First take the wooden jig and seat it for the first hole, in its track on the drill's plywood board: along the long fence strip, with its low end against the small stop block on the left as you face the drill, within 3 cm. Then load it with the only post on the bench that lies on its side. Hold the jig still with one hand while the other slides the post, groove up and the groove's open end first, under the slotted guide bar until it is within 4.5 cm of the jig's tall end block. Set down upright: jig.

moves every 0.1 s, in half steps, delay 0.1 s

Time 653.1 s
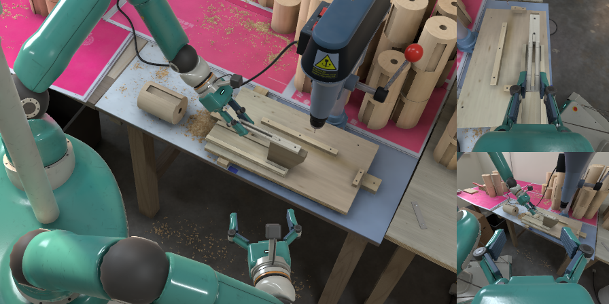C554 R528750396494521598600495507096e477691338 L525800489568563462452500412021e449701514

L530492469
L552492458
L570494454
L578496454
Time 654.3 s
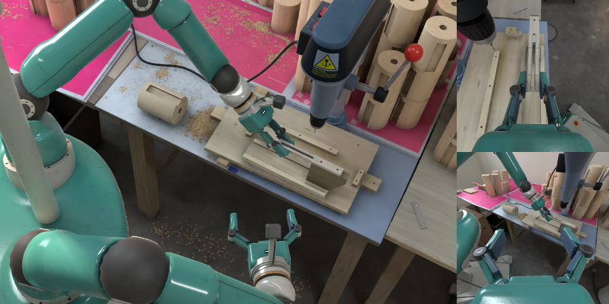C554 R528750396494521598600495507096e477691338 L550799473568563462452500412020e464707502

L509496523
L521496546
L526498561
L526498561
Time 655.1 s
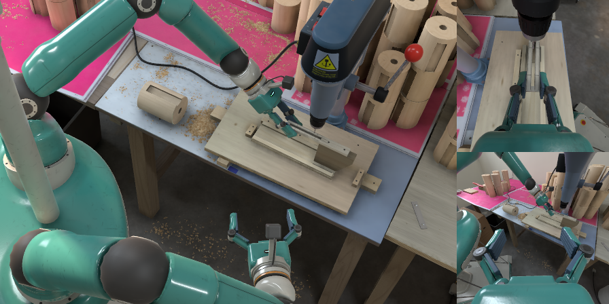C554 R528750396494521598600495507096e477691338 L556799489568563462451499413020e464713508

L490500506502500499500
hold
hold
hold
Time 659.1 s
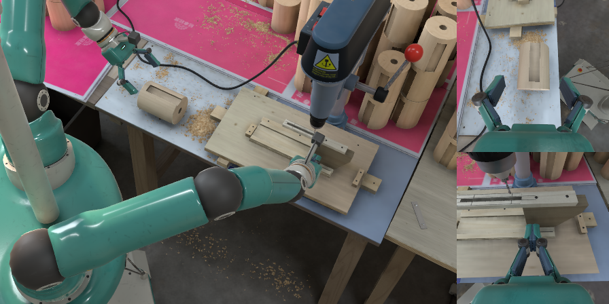C554 R570809470540557572587500452000e506728393 L460801528565571471451508413096e405692526

hold
hold
R499502503 L505514497
R500508504 L512532493
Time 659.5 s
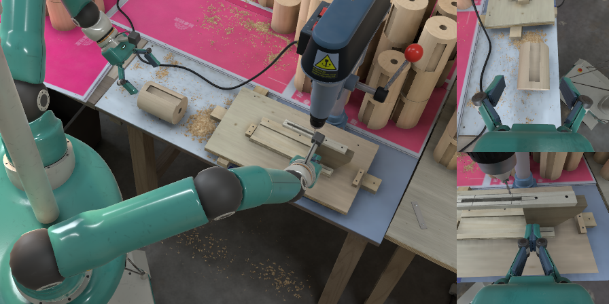C554 R570809470540557572587500452000e506727393 L460801528565571471452509413096e405692526

R503512505 L520548490
R503512505 L524554490
R502510503 L523552491
R502508503 L518542491
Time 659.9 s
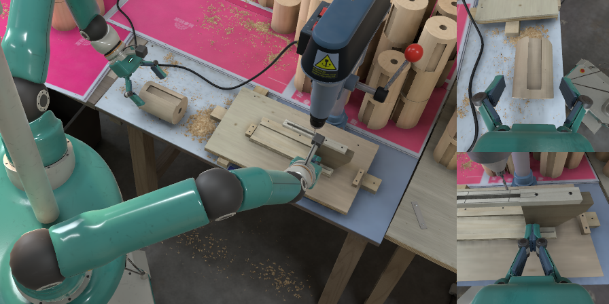C554 R571811471540557572588500452000e506730394 L465812526565571471451508413096e410700532

R499508503 L516534492
R499506503 L512526493502500499460
R501506502 L507514496502500499460
R499508503 L502502499500500500460
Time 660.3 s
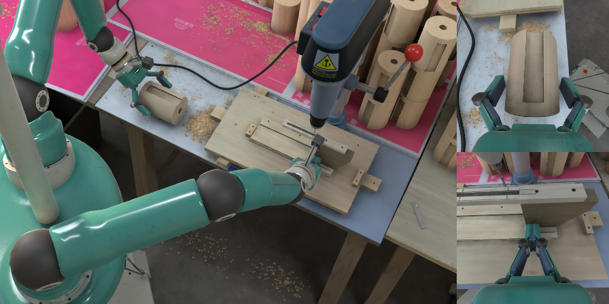C554 R571813472540557572588500452000e507732395 L468819524565570471451509413096e414707537

hold
L501498502500500500460
L501498502500500500490
L501498502500500500490
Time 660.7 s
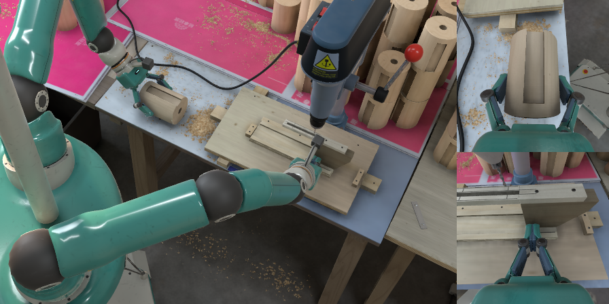C554 R571813472540557572587500452000e507732395 L468819524565570471451509413083e415708537

L501498502500500500490
hold
hold
hold
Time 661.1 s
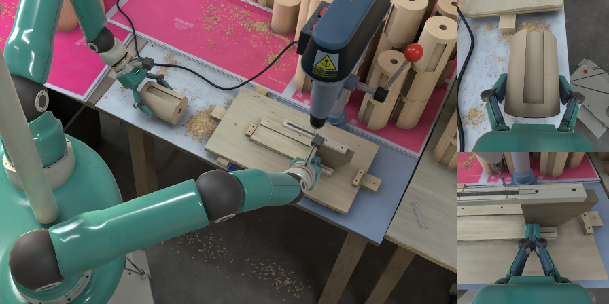C554 R571813472540557572587500452000e507732395 L468819524565570471451509413083e415708537

hold
hold
L503498501
hold
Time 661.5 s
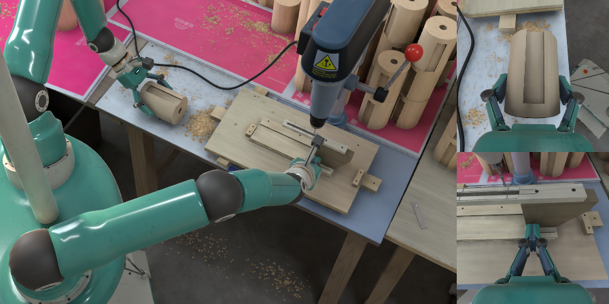C554 R571813472540557572587500452000e507732395 L468819525565570471451509413083e415708537

hold
hold
L505478497
L513454494
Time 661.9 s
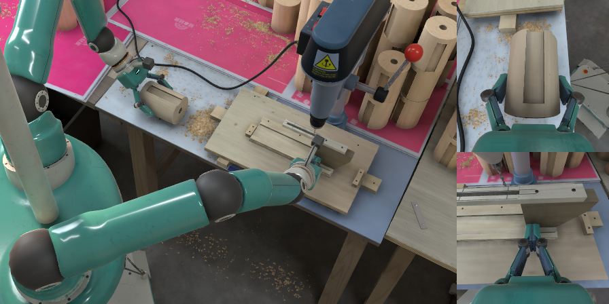C554 R571813472540557572587500452000e507732395 L468819524565570471451509413083e415708537

L530436491
L548434487498500501500
L574454483495500503500
L593476480494500506500
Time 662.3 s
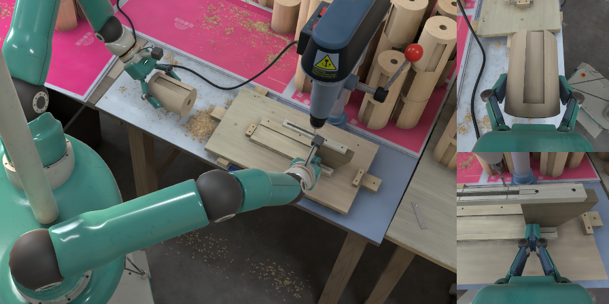C554 R571813472540557572587500452000e507732395 L476807522564571471451508413083e416699530

L601486477494500506500
L600486478495500503500
L597490478495500503500
L594492477496498505500
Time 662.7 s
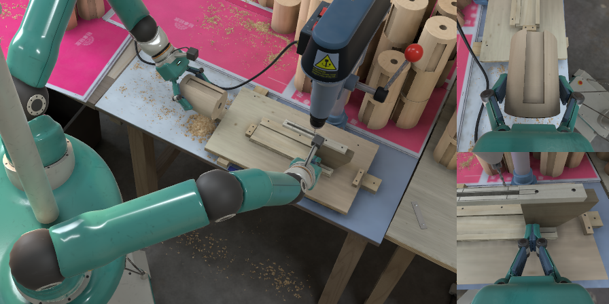C554 R571813472540557572587500452000e507732395 L497804517561572467451502413083e428698526

L589496473
L581500471498500501500
L571504470498500501500
L566504471
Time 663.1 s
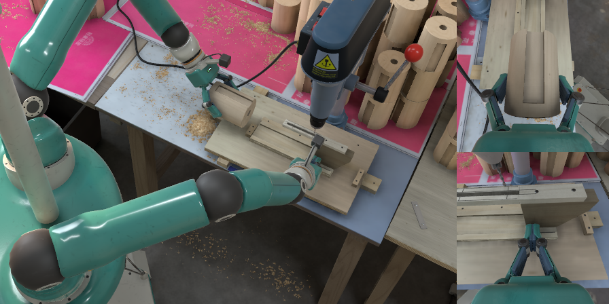C554 R571813472540557572587500452000e507732395 L516804511559574466451499413083e440702522

L563506468501500502500
L558506469
L550506474
L540504480
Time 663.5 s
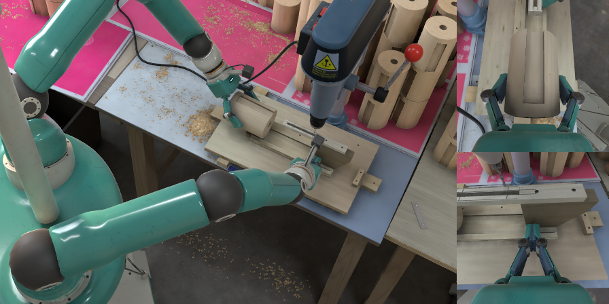C554 R571813472540557572587500452000e507732395 L530807504558575467451499413083e452707517

L523500488
hold
L501496502500500500500
hold
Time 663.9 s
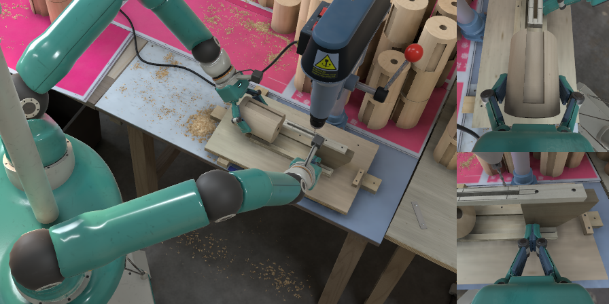C554 R571813472540557572588500452000e507732395 L533807502558575467451499413083e454708516

L500498500
hold
hold
L500496500
hold
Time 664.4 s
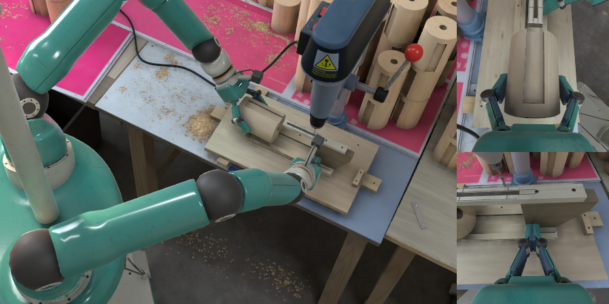C554 R571813472540557572588500452000e507732395 L533807502558575467451499413083e454708516

L503502498
L506506499499500498500
L510506496
L511502495
L514502492499500498500
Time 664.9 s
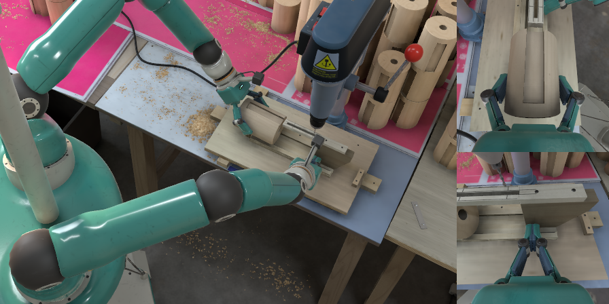C554 R571813472540557572588500452000e507732395 L534808502558574467451499413083e455710516

L515502491
L520502487
L527502486500500500500
L530502484499500498500
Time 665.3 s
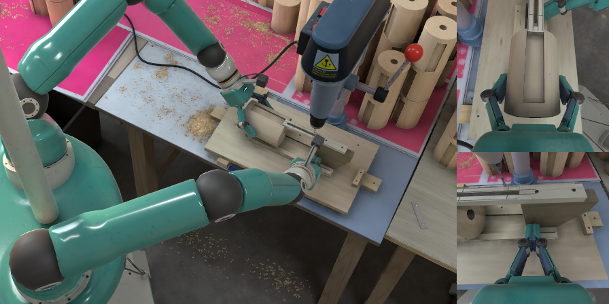C554 R571813472540557572587500452000e507732395 L538809500559573466451499413083e457711515

L532502483
L535502481499500498500
L537504480498500497500
L537504477498500497500
